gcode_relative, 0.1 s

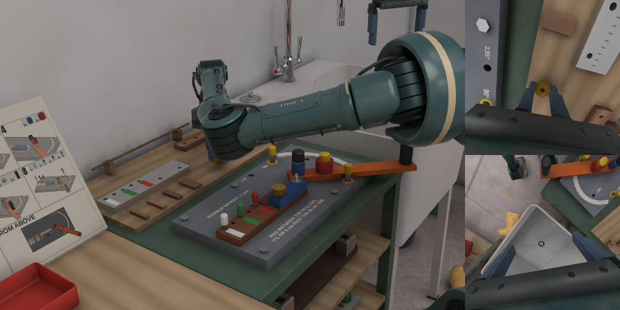R 481 2 265, 0 0 -100, 0 100 0, 110. L 495 449 17, 0 -2 -100, 78 63 -1, 27. Base. Camera -681 700 581, 88 -21 -42, -26 -97 -5

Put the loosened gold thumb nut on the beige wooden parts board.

T2 G91 G1 X-0.4 Y-0.6 Z-3.5 A0.0 B0.0 C0.0 S0.0
